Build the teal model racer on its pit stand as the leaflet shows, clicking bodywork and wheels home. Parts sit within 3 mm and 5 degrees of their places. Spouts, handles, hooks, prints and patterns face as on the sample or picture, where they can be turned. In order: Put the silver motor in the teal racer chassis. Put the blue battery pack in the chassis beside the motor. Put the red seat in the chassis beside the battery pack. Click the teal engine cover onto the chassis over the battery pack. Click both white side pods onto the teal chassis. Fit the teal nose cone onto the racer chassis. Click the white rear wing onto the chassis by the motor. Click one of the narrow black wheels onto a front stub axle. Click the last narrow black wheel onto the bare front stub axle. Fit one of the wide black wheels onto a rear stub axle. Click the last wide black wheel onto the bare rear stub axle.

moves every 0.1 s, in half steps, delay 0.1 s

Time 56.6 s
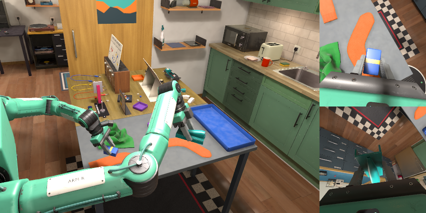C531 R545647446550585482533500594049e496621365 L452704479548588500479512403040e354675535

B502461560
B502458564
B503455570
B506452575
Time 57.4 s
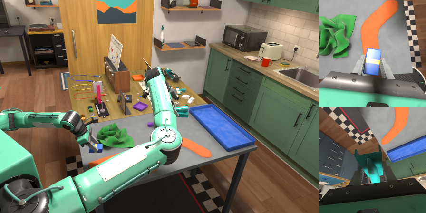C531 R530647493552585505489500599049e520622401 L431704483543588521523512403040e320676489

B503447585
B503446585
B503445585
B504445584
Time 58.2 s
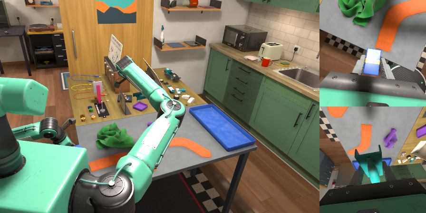C531 R487647532544585529445501583049e525622441 L405704478529588538565511425040e306676435

B503451575
B502454570
B502457566
B503460562
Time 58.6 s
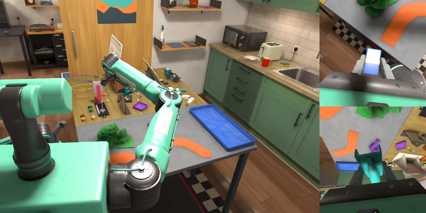C531 R468646540536585538428500569049e524622461 L398703469519588544580512441040e310676407

B503463558
B502466553
B501470547
B501474540
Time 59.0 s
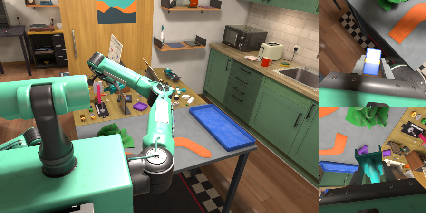C531 R447647546530585544417500556049e517622477 L391704464512588546589512455040e316676386

B500478534
B500482528
B500485521
B500488513
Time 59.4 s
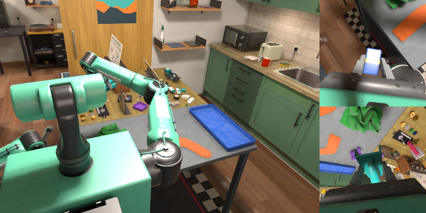C531 R436646545525585546412500547049e510622486 L388703458507588548593512464040e321676373

B500491508
hold
hold
hold
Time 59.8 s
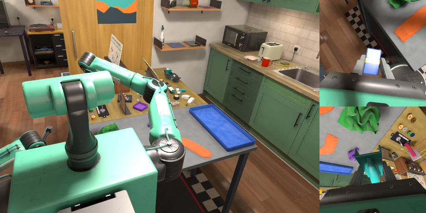C531 R434647547524585547411500546049e508622488 L388704459506588547593512466040e322676368

hold
hold
hold
hold
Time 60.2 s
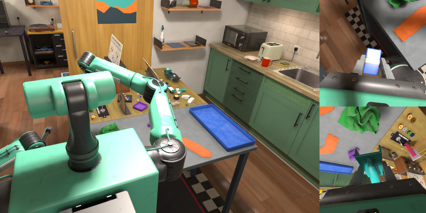C531 R434647546524585547411500546049e508622488 L388704458506588548593512466040e322676367

hold
hold
B500498500
B500494500
B500488500
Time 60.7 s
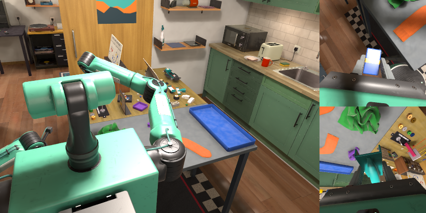C531 R434647546524585547411500546049e508622488 L388704458506588548593512466040e322676368

B500483500
B499480500
B499478500
B500474500
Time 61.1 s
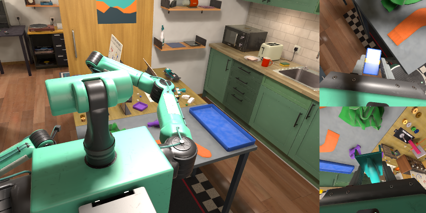C531 R444647550524585547411500546049e516622492 L398704463506588547593512466040e331676371

B500470501
B499465501
B499461500
B499456499
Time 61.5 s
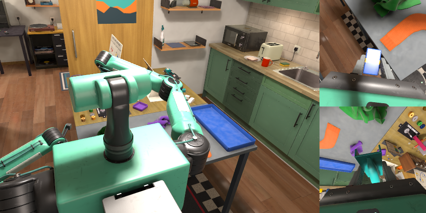C531 R457647556524585547411500546049e529621498 L411704468506588548593512466040e344676376

B499451499
B499448500
B500445500
B499441500
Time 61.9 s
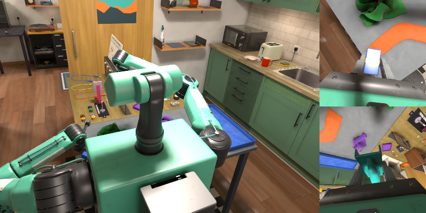C531 R478647565524585547411500546049e550621506 L431704477506588548593512466040e365676385

B499438500
B499436499
B499434499
B499432500
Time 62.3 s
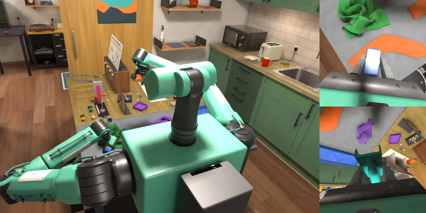C531 R500647574524585547411500546049e569621514 L454704487507588548593512466040e383676394

B499429500
B499428499
B499427499
B499426500
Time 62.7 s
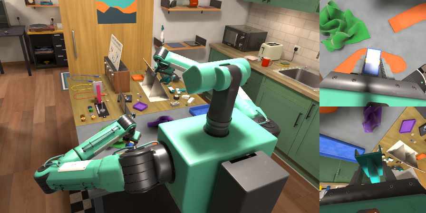C531 R528647587524585547411500546049e596621526 L482704499507588547593512465040e411676406

B498425500
B498424499
B499424499
B499424500
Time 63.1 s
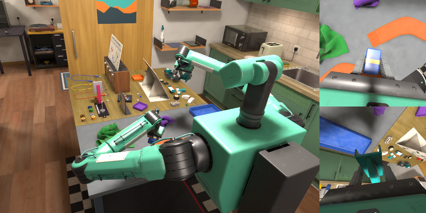C531 R562647601525585547411500546049e634621542 L516704513507588548593512465040e449676422

B499424500
B499425499
B499425499
B499427500
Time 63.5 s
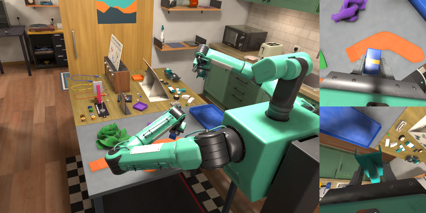C531 R593647614525585547411500546049e664621555 L546704527507588547593512465040e479676435

B499428500
B498430499
B498432499
B499435500
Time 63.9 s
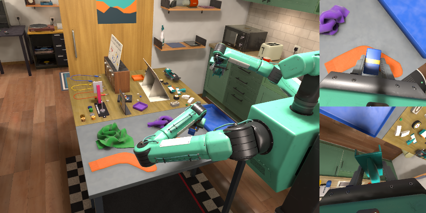C531 R618647625525585547411500546049e686621564 L571704537507588547593512465040e500676444

B500437500
B499439500
B499442499
B499445499
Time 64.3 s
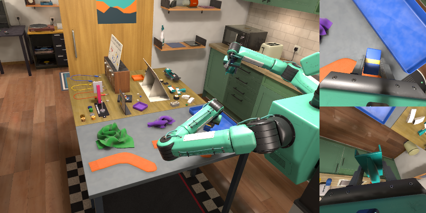C531 R646647636525585546411500547049e717621577 L599704549507588547593512465040e531676457

B499449500
B499452500
B499455500
B500460500
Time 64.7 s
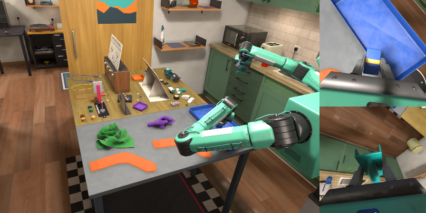C531 R665647644525585547412500547049e737621585 L619704557507588547593512465040e551676466

B500464500
B499468499
R475494489 B499472499
B500477501
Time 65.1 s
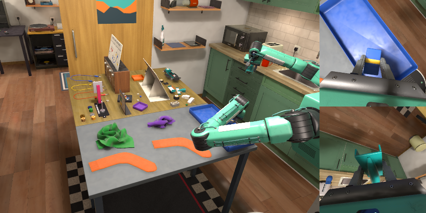C531 R682648652524586546412500547049e747621590 L635704564506588547593513465040e563675468

B500482501
B500485500
B500489499
B500493499
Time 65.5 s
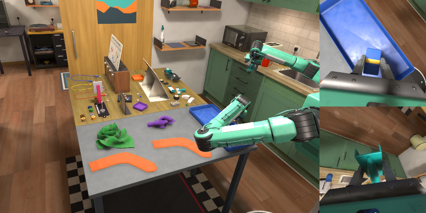C531 R684646652525585547411500547049e751620592 L637704565507588547593512465040e567674469

B500497501
B500496506
B500493513
B500488520
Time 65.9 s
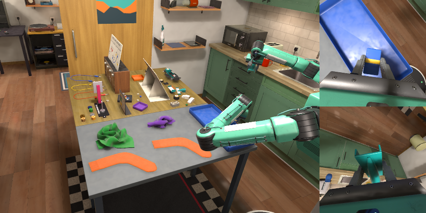C531 R683647652524585547411500545049e751620594 L637704564506588548593512466040e570674468

B500483526
B500478532
B501474538
B501470545
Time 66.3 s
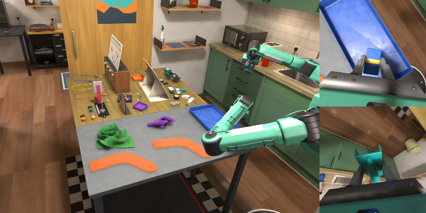C531 R675647653520585549408500538049e748620598 L637704561502588548596512474040e575675462

B502466551
B502463557
B502460561
B502457565
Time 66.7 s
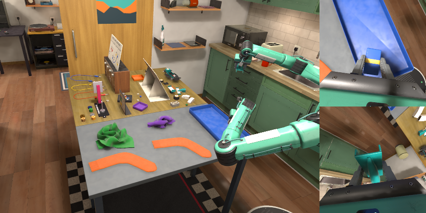C531 R657647650512585551403500523049e739620608 L634704554495588548599512489040e588674446

B503454570
B504451574
B504449577
B503448580
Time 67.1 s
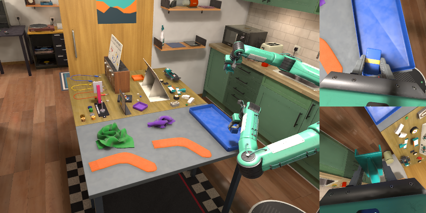C531 R635647642501585553400500502049e723620618 L632704543485588546599512510040e609674429

B503447583
B504445584
B505443584
B505443585
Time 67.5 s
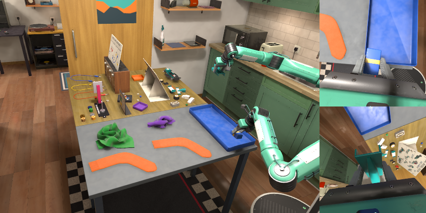C531 R611646627488585551403500477049e704621626 L633703531474588540593512535040e638675417

B505444585
B505445584
B504446584
B504447582
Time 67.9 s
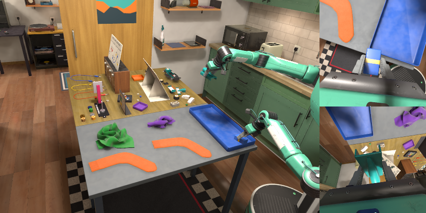C531 R591647606475585547412500453049e681621629 L637704519465588532581512557040e670675411

B505449579
B504450576
B502451574
B502454570
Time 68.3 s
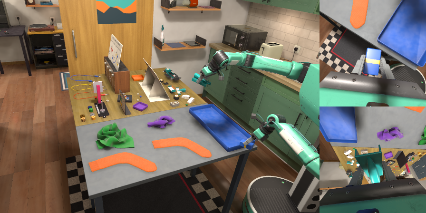C531 R576647581464585539427500432049e655621629 L643704508457588522564512576040e707675414

B502457565
B502461560
B502464555
B502467550
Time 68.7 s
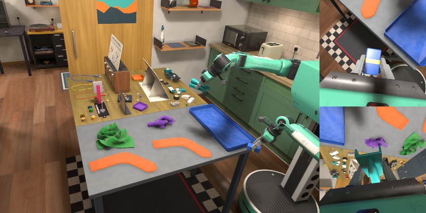C531 R570647560458585531441500419049e640621622 L650704501454588514549512587040e730675421

B501471544
B501475538
B501479531
B500484525
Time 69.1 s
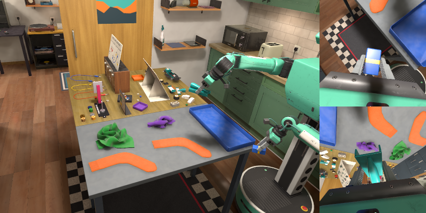C531 R569647549454585527450500414049e632621618 L654704498453588509539512591040e741675426

B500488518
B500492512
hold
hold
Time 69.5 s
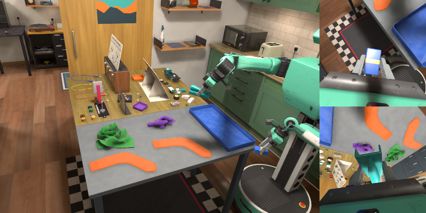C531 R569647543453585524454500411049e627621615 L656704497453588506534512593040e748675430

hold
hold
hold
hold
B500498500
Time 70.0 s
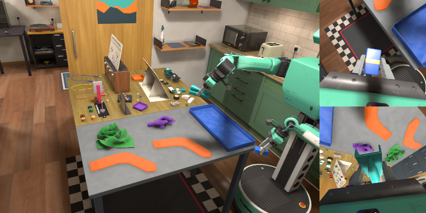C531 R569647543453585524454500411049e627621615 L656704497453588507535512593040e748675430

B500493500
B500486500
B500479500
B499471500
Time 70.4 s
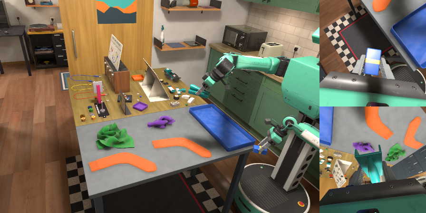C531 R567647547453585525454500411049e625621620 L654704501452588507535512593040e745675435

B499464499
B499457499
B500452500
B499447500
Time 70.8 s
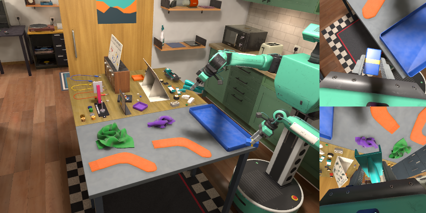C531 R560647564453585524454500411049e618621636 L647704518452588507535512593040e738675451

B499442499
B499438499
B499434500
B499431499
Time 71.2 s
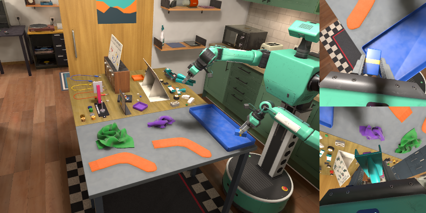C531 R549647589453585525454500411049e608621661 L637704543453588507535512593040e728675475

B499429499
B499428499
B499427500
B499428499
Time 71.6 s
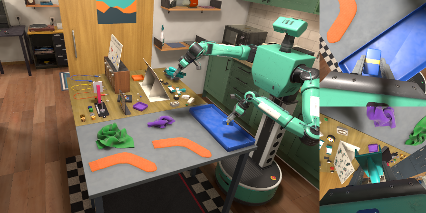C531 R538647615453585525454500411049e599621683 L626704568453588507535512593040e718675497

B499429499
B499430499
B499432499
B499437499
